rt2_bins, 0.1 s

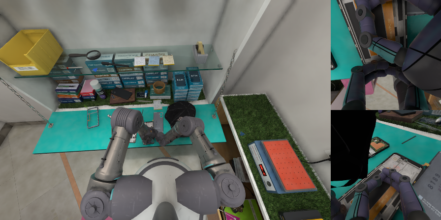R 357 97 767, 58 65 -49, 74 -67 0, 0, tips 0 -4 94, 8 -1 96, -8 -1 95. L 277 90 759, 0 0 -100, -22 -98 0, 0, tips 0 4 83, 8 -2 84, -8 -2 85. Camera 48 -4 1528, 52 -3 -86, -6 -100 0

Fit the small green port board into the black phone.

0 128 128 128 128 128 128 255 128 128 128 128 128 128 128 128 128 128 128 128 128 128 128 220 128 129 128 128 127 128 128 127 128
